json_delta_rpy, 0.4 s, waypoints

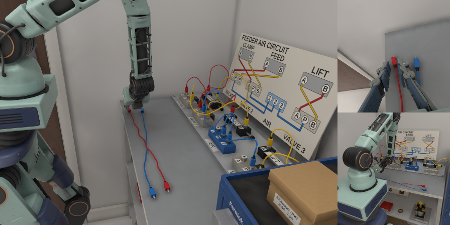R 372 247 48, -8 78 -62, 100 10 0, 20. Base. Camera 272 -794 504, 23 87 -43, 97 -25 2

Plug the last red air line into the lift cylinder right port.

{"arm": {"position": {"x": -3.6, "y": 32.2, "z": -24.4}, "rotation": {"roll": 0.0, "pitch": 0.0, "yaw": -0.5}}, "base": {"forward": -0.1, "left": -0.2, "turn_left": 0.0}}
